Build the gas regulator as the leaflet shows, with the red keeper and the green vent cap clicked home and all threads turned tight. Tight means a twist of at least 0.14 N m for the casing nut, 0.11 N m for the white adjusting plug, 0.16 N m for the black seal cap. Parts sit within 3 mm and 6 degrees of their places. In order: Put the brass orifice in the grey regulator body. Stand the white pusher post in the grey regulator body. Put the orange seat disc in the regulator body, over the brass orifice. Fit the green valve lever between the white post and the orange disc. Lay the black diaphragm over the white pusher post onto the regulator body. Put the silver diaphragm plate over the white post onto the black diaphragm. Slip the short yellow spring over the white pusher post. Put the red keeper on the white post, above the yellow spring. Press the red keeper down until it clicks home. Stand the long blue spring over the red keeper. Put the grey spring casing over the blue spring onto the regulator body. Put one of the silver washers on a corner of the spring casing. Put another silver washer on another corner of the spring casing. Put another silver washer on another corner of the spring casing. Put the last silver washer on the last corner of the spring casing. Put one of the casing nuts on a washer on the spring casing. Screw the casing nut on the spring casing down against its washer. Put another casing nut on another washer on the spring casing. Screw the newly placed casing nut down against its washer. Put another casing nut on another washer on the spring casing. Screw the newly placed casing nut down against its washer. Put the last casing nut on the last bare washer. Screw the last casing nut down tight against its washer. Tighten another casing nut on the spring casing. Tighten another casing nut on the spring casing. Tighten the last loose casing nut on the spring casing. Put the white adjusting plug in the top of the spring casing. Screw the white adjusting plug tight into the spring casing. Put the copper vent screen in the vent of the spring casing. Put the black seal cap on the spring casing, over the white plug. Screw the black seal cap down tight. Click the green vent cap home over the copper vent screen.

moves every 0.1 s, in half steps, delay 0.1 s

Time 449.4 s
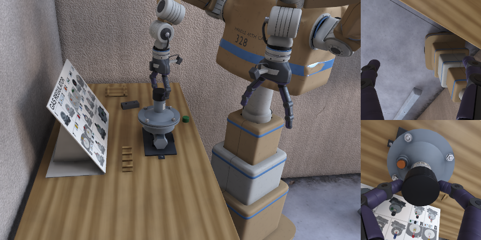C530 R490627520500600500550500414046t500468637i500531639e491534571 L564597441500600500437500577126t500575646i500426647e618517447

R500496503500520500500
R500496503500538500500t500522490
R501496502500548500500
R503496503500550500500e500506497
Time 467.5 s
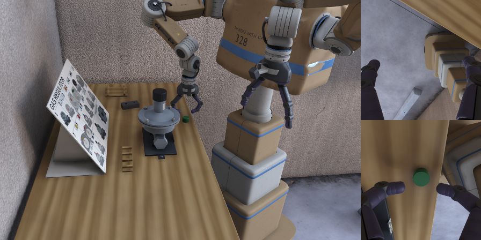C530 R517668563500600500599500516044t500469630i500530631e479567583 L564597441500600500437500577126t500575646i500426647e618517447

hold
hold
hold
R502496499
R503496497
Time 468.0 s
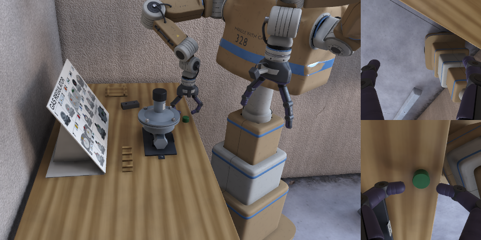C530 R517669563500600500599500516044t500469630i500530631e478567584 L564597441500600500436500577126t500575646i500426647e618517447

hold
hold
hold
R501514502
R501528502
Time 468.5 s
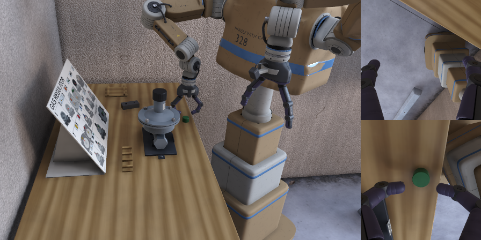C530 R517669563500600500599500516044t500469630i500530631e479567583 L564597441500600500437500577126t500575646i500426647e618517447

R500532503e501534510
R500530503e500542518
R501518502500500500500e499528514
hold
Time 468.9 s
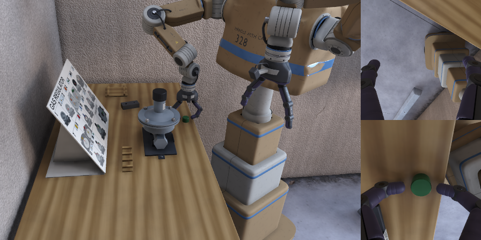C530 R517676563500600500599500516044t500469630i500530631e479575585 L564597441500600500436500577126t500575646i500426647e618517447

R503498503
hold
Rt500508500i500494500
Rt500514500i500488500
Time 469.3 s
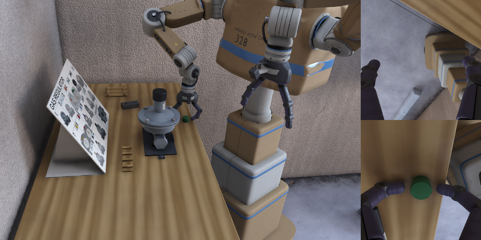C530 R517677563500600500599500516044t500469630i500530631e479576586 L564597441500600500436500577126t500575646i500426647e618517447

Ri500488500
Rt500498499i500499499
Rt500498498i500497497
Rt500501497i500494496
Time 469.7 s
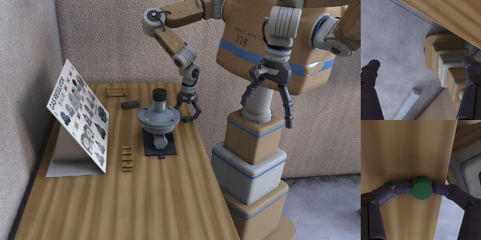C530 R517677563500600500599500516027t500479631i500522631e479576586 L564597441500600500437500577126t500575646i500426647e618517447

Rt500505498i500493497
Rt500505499i500493498
Rt500505499
hold
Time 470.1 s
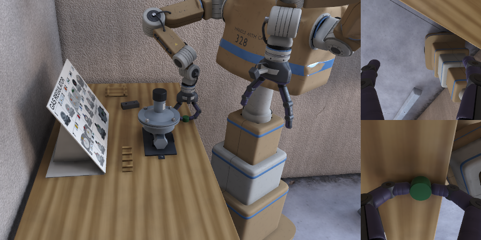C530 R517677563500600500599500516025t500479629i500520629e479576586 L564597441500600500437500577126t500575646i500426647e618517447

Ri500493498
R501494502
R500478500
R497458497
R486430486500504500500
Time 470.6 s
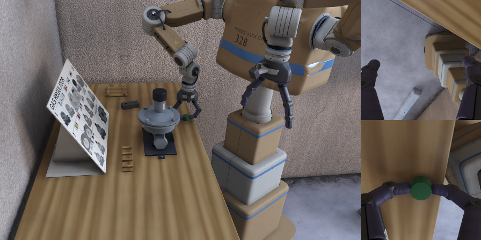C530 R517674563500600500599500516025t500479629i500520630e479575585 L564597441500600500436500577126t500575646i500426647e618517447

R471408475500510500500
R452404459500514500500
R439408447500516500500
R434410443500516500500
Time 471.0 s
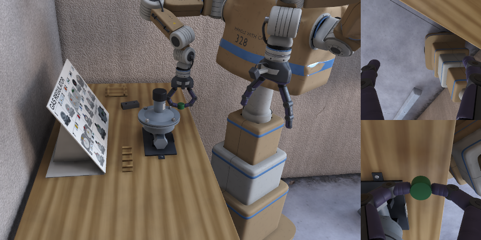C530 R509655556500600499600500508025t500479629i500520630e477560587 L564597441500600500436500577126t500575646i500426647e618517447

R431410443500516500500e508432504
R431412443500518500500e513434497
R437420444500518500500e515452487
R449462449501514502500
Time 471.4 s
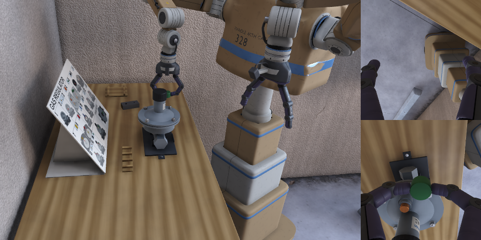C530 R494636543500600499600500495025t500479629i500520630e478545589 L564597441500600500437500577126t500575646i500426647e618517447

R467510455500508503500
R485524458498504501500
R502514462
R506504476
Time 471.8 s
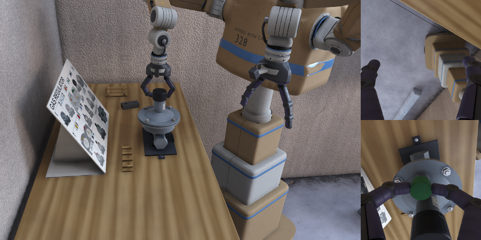C530 R487637533500600500599500490025t500479629i500520630e480545583 L564597441500600500437500577126t500575646i500426647e618517447

hold
hold
hold
hold
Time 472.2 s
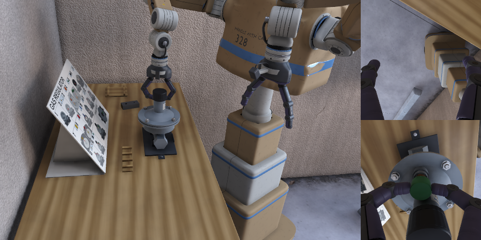C530 R488637530500600499599500490025t500479629i500520630e481546580 L564597441500600500437500577126t500575646i500426647e618517447

hold
R501500504
hold
R501498504
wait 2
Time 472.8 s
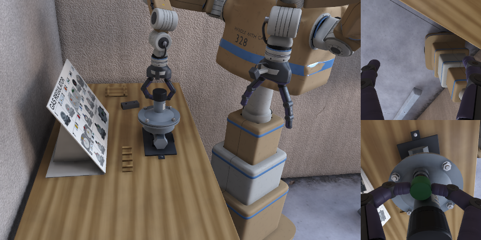C530 R488638531500600499599500490025t500479629i500520630e481546580 L564597441500600500437500577126t500575646i500426647e618517447

hold
R503502503500500503500
R503506503501500504500
R503508503
R501508504
R501510504
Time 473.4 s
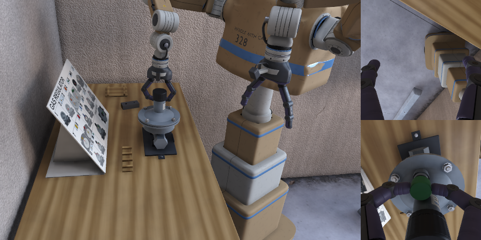C530 R488639531498600500599502490025t500479629i500520630e482546579 L564597441500600500437500577126t500575646i500426647e618517447

R500510503
R501508502
R503508503
R503508503
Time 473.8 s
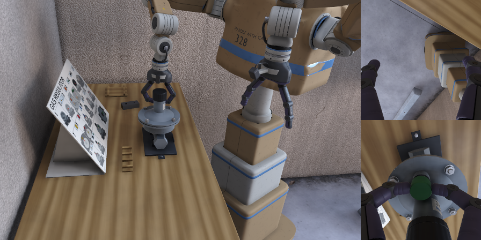C530 R488641531498600500599502490025t500479629i500520630e481548579 L564597441500600500437500577126t500575646i500426647e618517447

hold
hold
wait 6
Rt500509496i500486494
Rt500517491i500475485
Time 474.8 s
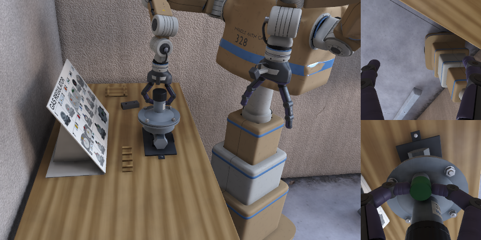C530 R488643531498600500599502490025t500479629i500520630e481549579 L564597441500600500436500577126t500575646i500426647e618517447

Rt500523485i500467475
Rt500523485
R501500502t500524485i500466475
R501506502
R501514502t500523485
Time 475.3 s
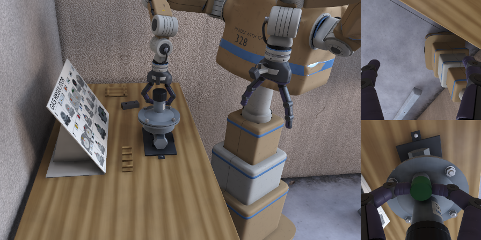C530 R488643531498600500599502490024t500480629i500521629e481549579 L564597441500600500437500577126t500575646i500426647e618517447

R501520502
R503524503
R503524503
R503526503
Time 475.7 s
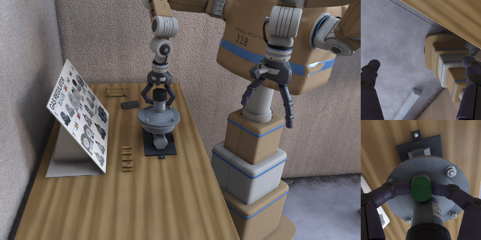C530 R488643531498600499599502490024t500480628i500521628e481550579 L565597441500600500436500577126t500575646i500426647e618517447

hold
R503520503t500523487i500466478
R503508503
R501500504
R501494504
